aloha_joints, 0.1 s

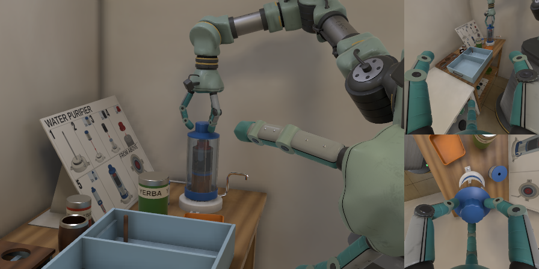R joints 44 126 -70 89 -88 86 -152, 118 -711 230, 0 0 -100, 1 -100 0, 54, tips 0 -35 146, 30 18 146, -30 18 146. L joints 57 34 -27 100 -90 95 -138, 468 70 355, -13 -95 -28, -94 3 34, 142, tips 0 82 147, 71 -41 147, -71 -41 147. Torso joints 417. Base. Camera 781 390 498, -50 -84 -22, -86 50 4
[0.988, 0.598, -0.466, 1.750, -1.569, 1.660, -2.405, 1.00, 0.000, 0.082, 0.147, 0.071, -0.041, 0.147, -0.071, -0.041, 0.147, 0.769, 2.201, -1.215, 1.553, -1.544, 1.510, -2.654, 0.38, 0.000, -0.035, 0.146, 0.030, 0.018, 0.146, -0.030, 0.018, 0.146, 0.417, 0.000, 0.000, 0.000]

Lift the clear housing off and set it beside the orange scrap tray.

[0.990, 0.598, -0.465, 1.750, -1.569, 1.660, -2.404, 1.00, 0.000, 0.082, 0.147, 0.071, -0.041, 0.147, -0.071, -0.041, 0.147, 0.772, 2.202, -1.215, 1.553, -1.546, 1.515, -2.052, 0.39, 0.000, -0.035, 0.146, 0.031, 0.018, 0.147, -0.030, 0.018, 0.146, 0.416, 0.000, 0.000, 0.000]
